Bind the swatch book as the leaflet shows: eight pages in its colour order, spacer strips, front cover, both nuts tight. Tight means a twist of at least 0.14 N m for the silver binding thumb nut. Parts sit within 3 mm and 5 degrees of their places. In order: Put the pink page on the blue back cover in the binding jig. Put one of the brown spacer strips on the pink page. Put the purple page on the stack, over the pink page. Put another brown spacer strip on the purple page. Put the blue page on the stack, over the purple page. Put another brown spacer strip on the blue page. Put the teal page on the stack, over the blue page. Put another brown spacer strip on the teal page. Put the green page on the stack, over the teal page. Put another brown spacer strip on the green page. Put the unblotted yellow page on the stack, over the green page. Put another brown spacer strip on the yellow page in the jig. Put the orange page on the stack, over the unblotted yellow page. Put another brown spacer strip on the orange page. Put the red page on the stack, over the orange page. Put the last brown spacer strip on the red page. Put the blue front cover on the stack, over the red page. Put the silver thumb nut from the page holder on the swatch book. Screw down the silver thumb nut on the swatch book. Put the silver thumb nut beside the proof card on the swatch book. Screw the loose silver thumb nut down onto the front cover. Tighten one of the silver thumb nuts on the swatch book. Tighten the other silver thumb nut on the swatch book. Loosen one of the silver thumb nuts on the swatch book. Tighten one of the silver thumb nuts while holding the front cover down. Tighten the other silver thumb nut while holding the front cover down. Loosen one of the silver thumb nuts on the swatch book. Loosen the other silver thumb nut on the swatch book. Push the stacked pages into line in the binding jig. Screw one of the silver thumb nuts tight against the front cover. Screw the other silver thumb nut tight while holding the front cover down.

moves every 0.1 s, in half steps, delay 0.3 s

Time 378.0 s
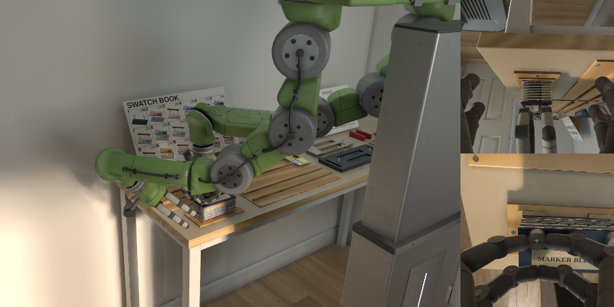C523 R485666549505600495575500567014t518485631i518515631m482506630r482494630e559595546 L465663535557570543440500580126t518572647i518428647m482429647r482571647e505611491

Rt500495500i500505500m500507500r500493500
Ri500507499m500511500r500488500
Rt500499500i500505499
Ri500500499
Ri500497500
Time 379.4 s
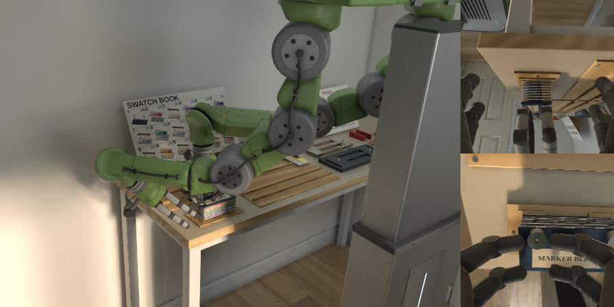C523 R485665549505600495577500564023t518480631i518520631m482520630r482481630e559595546 L465663535557570543440500580126t518572647i518428647m482429647r482571647e505611491

R488498496500594500500
R488498501499600502500
R487498502501600503500
R488498505500602500500
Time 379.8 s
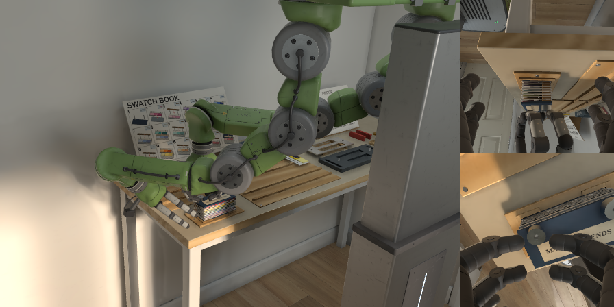C523 R483664548502600493597499522023t518480631i518520631m482520630r482480630e559596546 L465663535557570543440500580126t518572647i518428647m482429647r482571647e505611491

R489498508500602500500
R493498510500600500500
R493498512500600500500
R497498514500602500500
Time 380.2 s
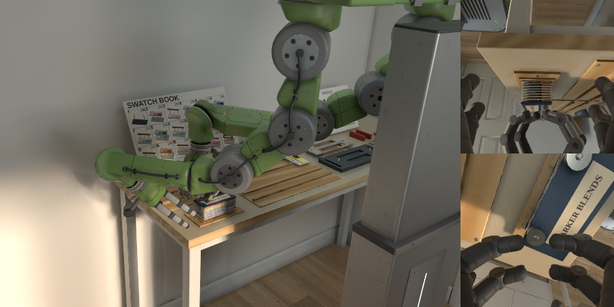C523 R480664549497600494586500449023t518480631i518520631m482520630r482480630e559598546 L465663535557570543440500580126t518572647i518428647m482429647r482571647e505611491

R499500515502602501500
R503506515502602501500
R504508514500598500500
R508508511500586500500
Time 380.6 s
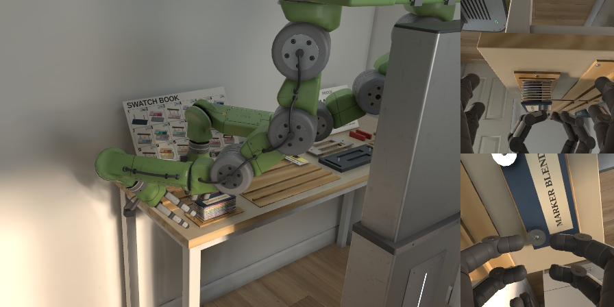C523 R478664552494600498527500404023t518480631i518520631m482520630r482480630e559598546 L465663535557570543440500580126t518572647i518428647m482429647r482571647e505611491

R506506510502572501500
R508504506500554500500
R507498504499538502500
R505498503499520502500
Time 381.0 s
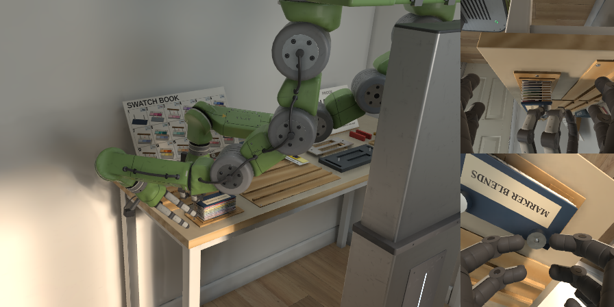C523 R478665555494600503457500410023t518480631i518520631m482520630r482480630e559599546 L465663535557570543440500580126t518572647i518428647m482429647r482571647e505611491

R504500500500506500500
R503498499
R503498499
L502498496
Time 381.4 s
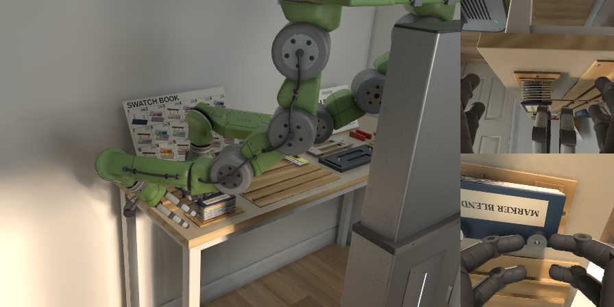C523 R479666556495600504432500427023t518480631i518520631m482520630r482480630e559600546 L465663535557570543440500580126t518572647i518428647m482429647r482571647e505611491

L502496488
L501496473503500499500
L503496452505500496500
L508492437506500492500
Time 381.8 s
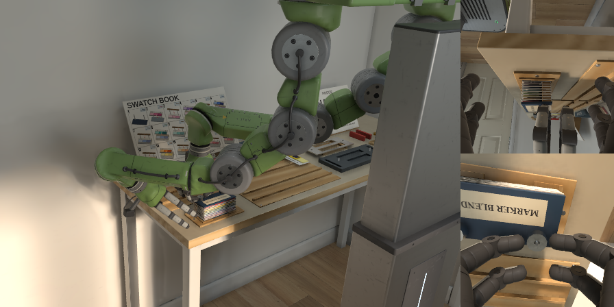C523 R479666556495600505432500427023t518480631i518520631m482520630r482480630e559600546 L465663534557570543440500580126t518572647i518428647m482429647r482571647e505611491

L528486433508498489500
L548480439511498483500
L565478453515498481500
L577478470516498479500
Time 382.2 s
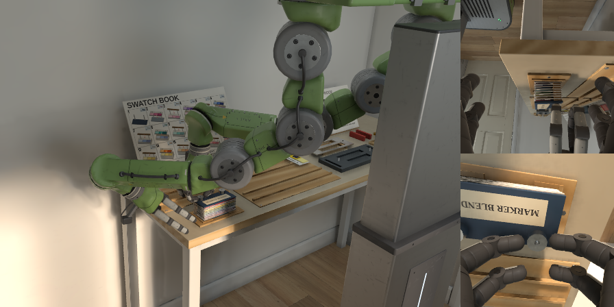C523 R479666556495600505432500427023t518480631i518520631m482520630r482480630e559600546 L465662525559567545439499580126t518572647i518428647m482429647r482571647e504605487

L575484499515498481500
L569488523514500482500
L562494541510502485500
L554498548508502489500
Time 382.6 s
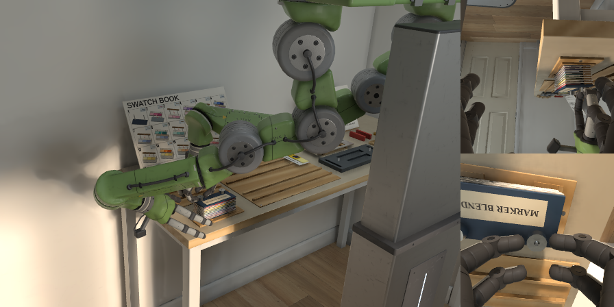C523 R479666556495600505432500427023t518480631i518520631m482520630r482480630e559599546 L478658515565554553437499578126t518572647i518428647m482429647r482571647e508593483

L544500546
L538502540502500496500
L529500531
L522500523
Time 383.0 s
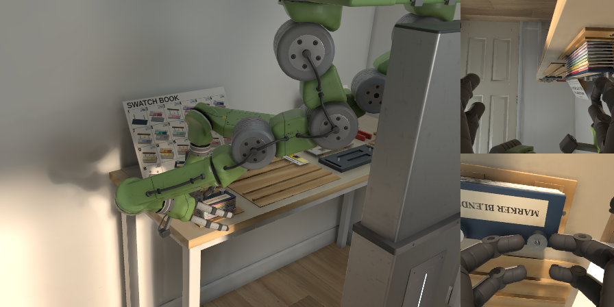C523 R479666556495600505432500427023t518480631i518520631m482520630r482480630e559599546 L491656523570543557437500578126t518572647i518428647m482429647r482571647e515592484

L513500514
hold
hold
hold
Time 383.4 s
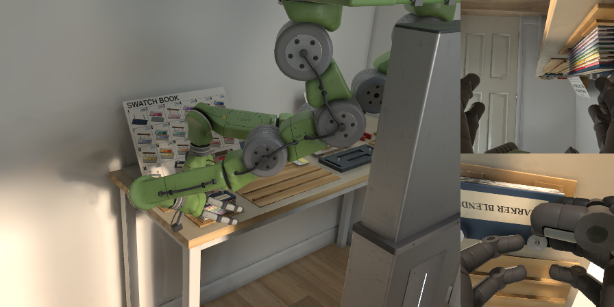C523 R479666556495600505432500427023t518480631i518520631m482520630r482480630e559599546 L497656530571541557438500578126t518572647i518428647m482429647r482571647e522597485

L503504499
L503508499
L503506499
hold
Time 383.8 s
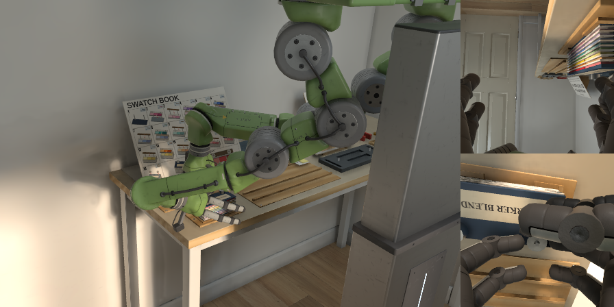C523 R479666556495600505432500427023t518480631i518520631m482520630r482480630e559599546 L498657531571541557437500578126t518572647i518428647m482429647r482571647e522598485

hold
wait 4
L504498500
hold
hold
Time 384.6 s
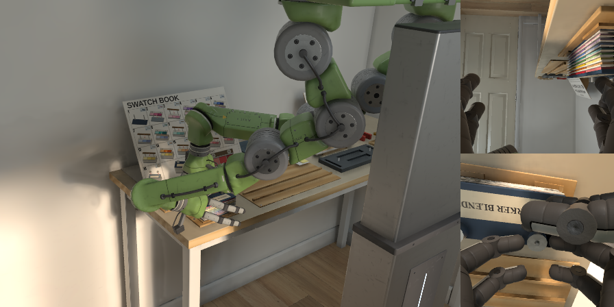C523 R479666556495600505432500427023t518480631i518520631m482520630r482480630e559599546 L498658531571541557437500578126t518572647i518428647m482429647r482571647e522598485

hold
L503500499
L503502499
hold
L502502501
L502502501
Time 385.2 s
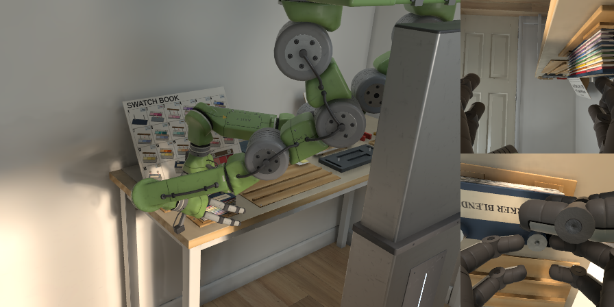C523 R479666556495600505432500427023t518480631i518520631m482520630r482480630e559599546 L498658531571541557437500578126t518572647i518428647m482429647r482571647e522599485

L503502499
L503502499
L503502499
hold
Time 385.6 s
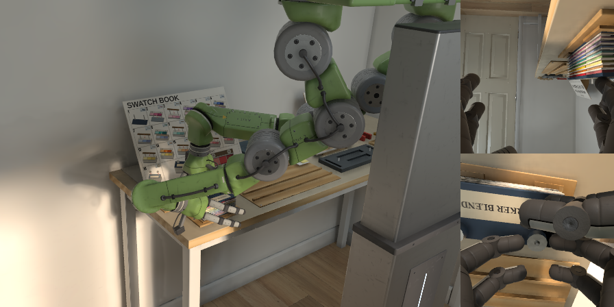C523 R479666556495600505432500427023t518480631i518520631m482520630r482480630e559599546 L498659531571541557437500578126t518572647i518428647m482429647r482571647e522599486

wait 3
R502498501 L503502499t501499500
R500498500t500503500i500497500m500497500r500503500
Rt500505500i500495500m500495500r500505500
Ri500495500 Lt502499500
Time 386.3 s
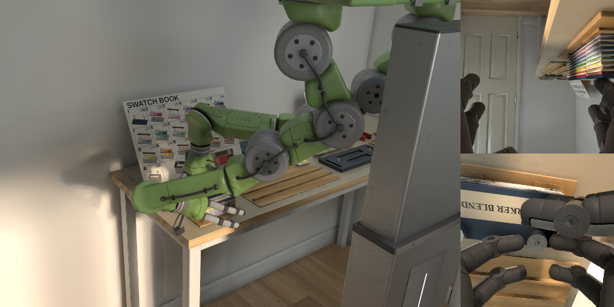C523 R479666556495600505432500427023t518480631i518520631m482520630r482480630e559599546 L498659531571541557437499578126t518572647i518428647m482429647r482571647e522599485

Rt500504500i500495500m500495500r500505500
Rt500498500i500500499m500495500r500505500
Ri500500499m500495500r500505500
Rm500495500r500505500 Lt502499501
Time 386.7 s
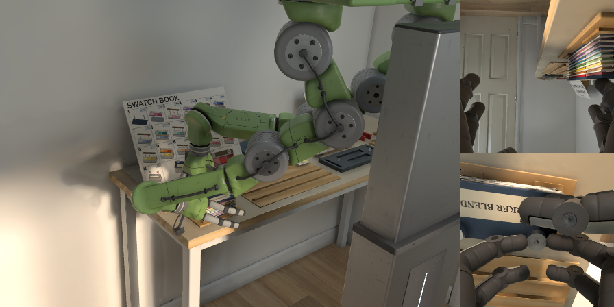C523 R479666556495600505432500427016t518484631i518516631m482516630r482484630e558599546 L498660531571541558437499578126t518572646i518428647m482429647r482571647e522600485

Rm500495500r500505500
Rm500495500r500505500
Rm500495500r500505500
Rt500505498i500495498m500496498r500504498
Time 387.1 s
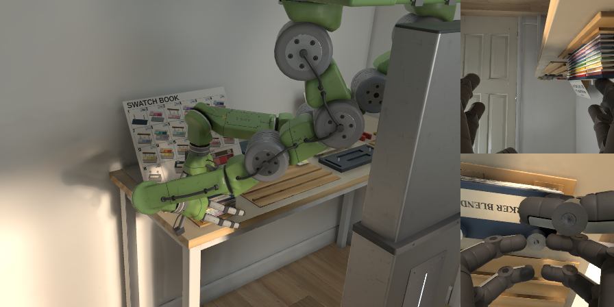C523 R478666556495600505432500427018t518482631i518516630m482511631r482490631e558599546 L498659531571541558437499578126t518572646i518428647m482429647r482571647e522600485

Rt500512494i500486493m500488491r500512491 Lt502499500
Rt500516491i500479487m500481485r500519485
Rt500515491i500478486m500480484r500520484
Rt501516491i500477486m500479485r500521485
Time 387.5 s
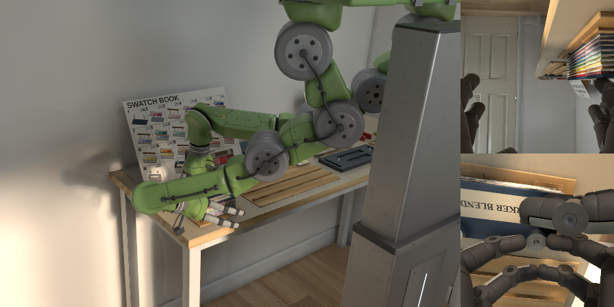C523 R478666556495600505432500427017t518483631i518516630m482507631r482494631e558599546 L498659531571541558437499578126t518571647i518428647m482429647r482571647e522600485

Lt503499500
hold
hold
hold
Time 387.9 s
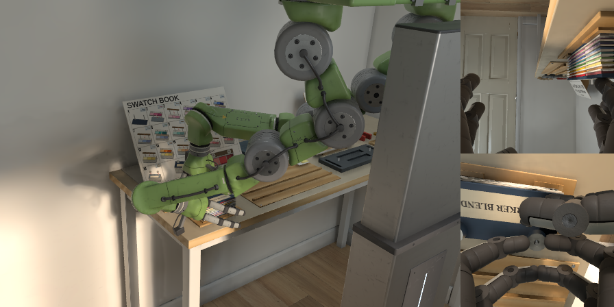C523 R479666556495600505432500427013t518486630i518515630m482506630r482494629e558599546 L498659531571541558437499578126t518571647i518428647m482429647r482571647e522600485

hold
R504500500500514500500
R505500503500530500500 Lt502500501
R507500504500536500500 L503500499
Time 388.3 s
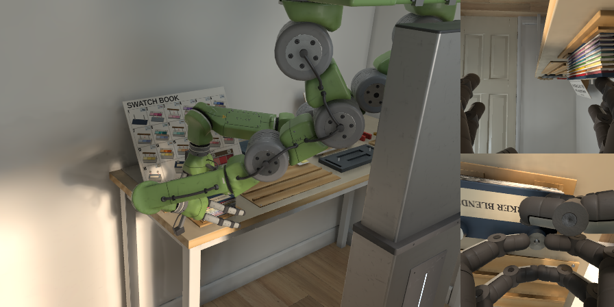C523 R479666556495600505432500427013t519486630i518515630m482506630r482495630e558599546 L498659531571541558437498578126t519571646i518428647m482429647r482571647e522599485

R507500504502536501500
R506500501502536501500 Lt501500500
R506500501500536500500t499515490i501476484m500479484r500521484
R506500501500534500500
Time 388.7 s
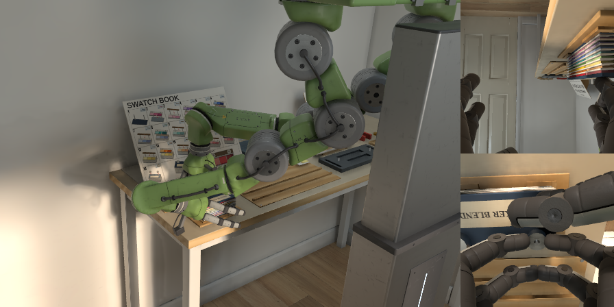C523 R479666557496600505418500443013t519486630i518515630m482506630r482495630e558599546 L498659531571541558437499578126t519571647i518428647m482429647r482571647e522599485

R506500501500534500500
R508500502500536500500 L503502499
R506500501500534500500
R504500500502520501500
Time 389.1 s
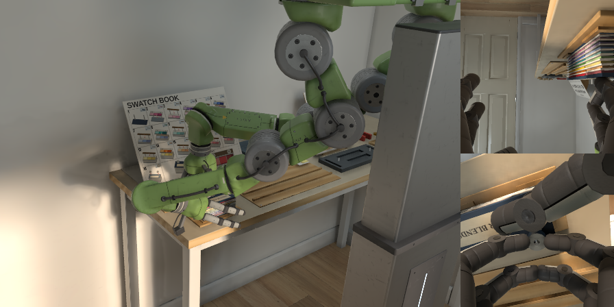C523 R480666557498600506406500466013t519486631i518514630m482506630r482495630e559599546 L498659531571541558437499578126t519571647i518428647m482429647r482571647e522599485

Lt501500499
hold
R502500501500500500500
Rt500512493i501482489m500483489r500516489 Lt501499500
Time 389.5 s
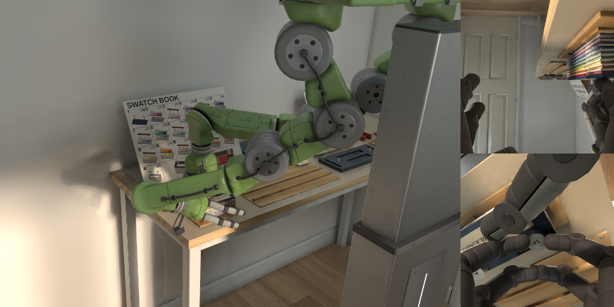C523 R481666557499600507401500484013t519486630i518515630m482506630r482495630e559600546 L498659531571541558437499578126t519572647i518428647m482429647r482571647e522599485

Rt500504498i500493497m500494497r500506497
Rt500499500i500500501m500501500r500500501 L503502499
Rt500498500i500501500r500499500
Rt500498500i500502500m500502500r500498500
Rt500498499i500502499m500502499r500497499 Lt502499501
Rt500495500i500506500m500507500r500493500
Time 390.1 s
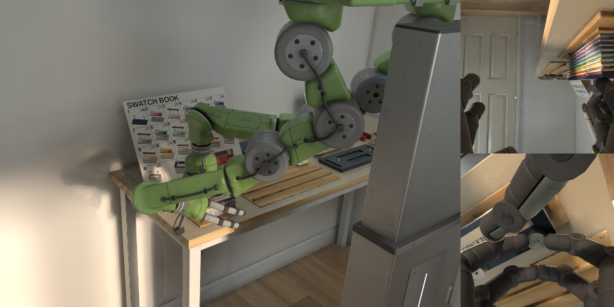C523 R481666557499600507401500484015t519484631i518515631m482507631r482494631e559600546 L498659531571541558437499578126t518572646i518428647m482429647r482571647e522600485

Rt500494500i500507500m500511500r500488500
Rt500497500i500505500
Rt500501500i500501500
Ri500498500m500503500
Ri500497500
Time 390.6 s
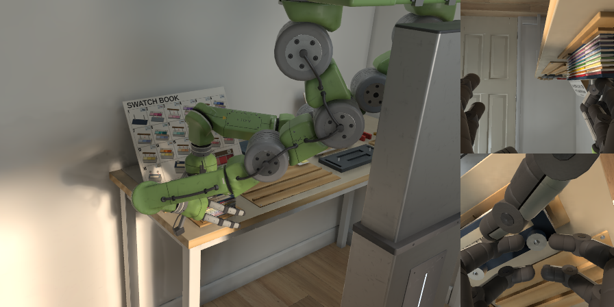C523 R481666557499600507401500485025t519479631i518520631m482513630r482487630e559600546 L498659531571541558437499578126t518572647i518428647m482429647r482571647e522600485

hold
hold
hold
L503504499
hold
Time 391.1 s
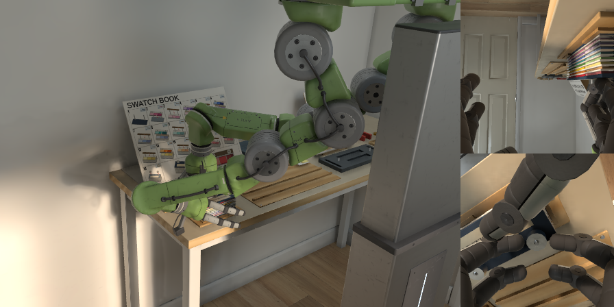C523 R481666557499600507401500485023t519480631i518520631m482520630r482481631e559600546 L498659531571541558437499578126t518572647i518428647m482429647r482571647e522600485

hold
L504504500t503499500
hold
L503506499
hold
L504504500
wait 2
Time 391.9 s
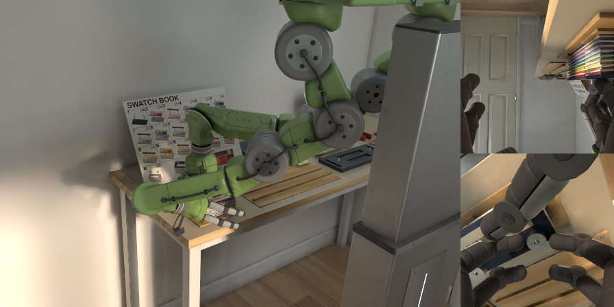C523 R481666557499600507401500485023t519480631i518520631m482520630r482481631e559600546 L498660531570541558437498578126t518571647i518428647m482429647r482571647e522600485

Lt504499501
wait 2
R500490500500488500500 L504506500t504500500
R497484501500474500500
R496492500500458500500
R494504499500448500500
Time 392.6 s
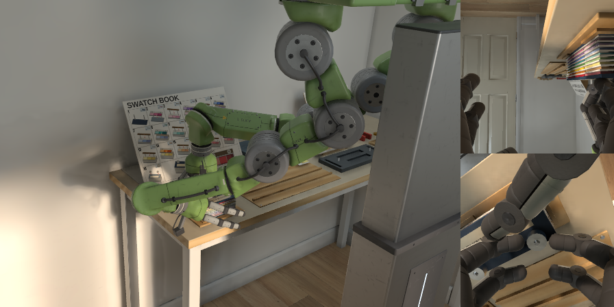C523 R481666557499600507401500484023t519480631i518520631m482520630r482481631e559600546 L498660531570541558437498578126t518571647i518428647m482429647r482571647e522600485

R493510496500444500500
R494508495500444500500
R496504495500454500500 Lt505500499
R497500496500466500500
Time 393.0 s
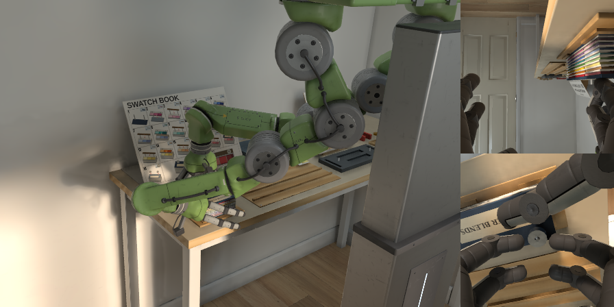C523 R480665557497600507410500457023t519480631i518520631m482520630r482481631e559599546 L498660531570541558437497578126t518571647i518428647m482429647r482571647e522600485

R500498500500482500500
L503504499
hold
Lt504501500
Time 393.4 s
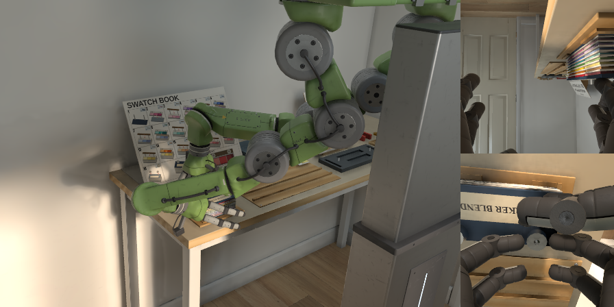C523 R479666556495600505430500428023t519480631i518520631m482520630r482481631e558599546 L498660531570541558437497578126t518571646i518428647m482429647r482571647e522600485

Lt504501500
hold
R501500498
R500500500
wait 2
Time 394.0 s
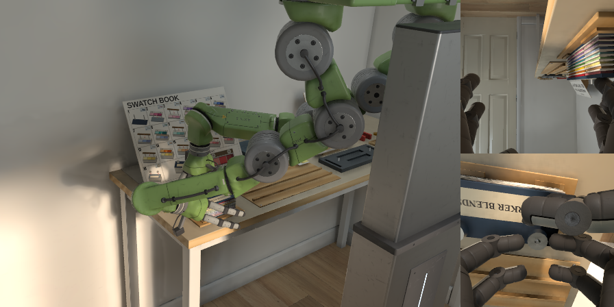C523 R479666556495600505432500427023t519480631i518520631m482520630r482481631e558599546 L498660531570541558437497578126t519571647i518428647m482429647r482571647e522600485

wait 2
Rt500503500i500497500m500497500r500503500
Rt500505500i500495500m500495500r500505500
R500500500i500495500 Lt504502500
Rt500504500i500495500m500495500r500505500
Rt500498500i500501500m500495500r500505500
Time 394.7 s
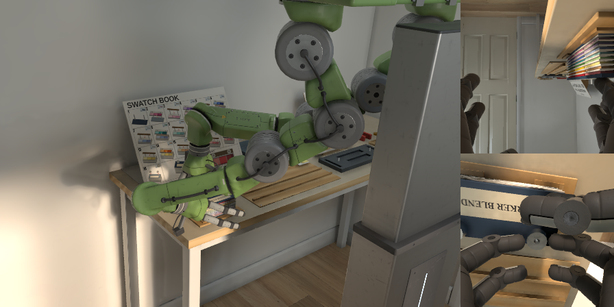C523 R478666556495600505432500427021t519482631i518518631m482518630r482482631e558599546 L498660531570541558437497578126t519571647i518428647m482429647r482571647e522600485

Ri500501500m500495500r500505500
Rm500495500r500505500
Rm500495500r500505500 Lt504502499
Rm500495500r500505500
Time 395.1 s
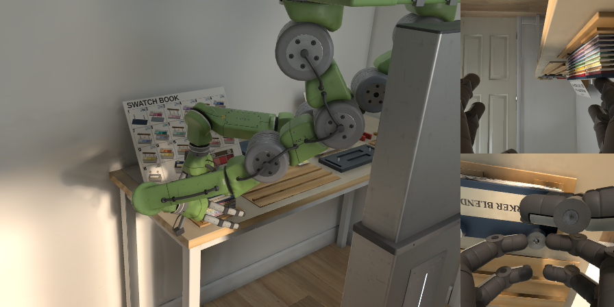C523 R478666556495600505432500427017t519483631i518516631m482513631r482488631e558599546 L498660531570541558437497578126t519571647i518428647m482429647r482571647e522600485

Rm500495500r500505500
Rt500508497i500491495m500493495r500507495
Rt500504500i500497500m500498500r500503500
Rt500502500i500499500m500499499r500502499 Lt504502499
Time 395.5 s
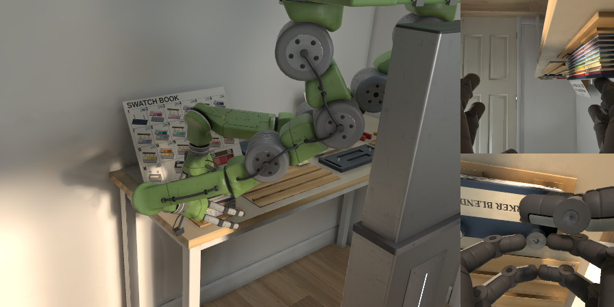C523 R478666556495600505432500427019t519482631i518517631m482507631r482493631e558599546 L498660531570541558437497578126t519571647i518428647m482429647r482571647e522600485

Rt500506497i500491496m500490495r500510495
Rt500512493i500482489m500482487r500518487
Rt500516490i500477484m500477482r500522482 Lt504502499
Ri500478485m500478483
Rt500516490i500477485m500478484r500522483
Lt503502499
